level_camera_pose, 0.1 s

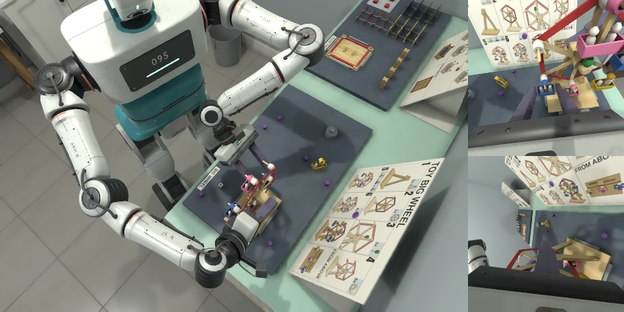R 60 786 263, 54 50 68, -31 87 -39, 0. L 48 854 366, 55 71 -44, -62 0 -78, 51. Base. Camera 972, -4 89 46, 100 5 0
R515697316554550568469587461000 L512713341555571456438500422051 B500500500

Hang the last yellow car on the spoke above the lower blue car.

L511713342555571456438500422058
